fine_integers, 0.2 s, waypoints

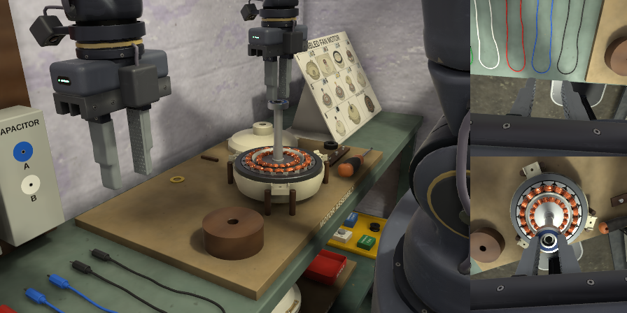R 437 -121 223, 1 0 -100, -26 -97 0, 23. L 394 298 230, 0 0 -100, 0 -100 0, 34. Base. Camera 60 577 405, 53 -77 -37, -83 -56 -3
43726,-12092,22313,-31115,4042,-83,2284,39375,29837,22982,-31412,18,49,3357,0,0,0

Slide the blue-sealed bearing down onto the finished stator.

43701,-12056,20931,-31122,4041,-86,2229,39388,29846,22973,-31420,19,49,3357,5,3,0
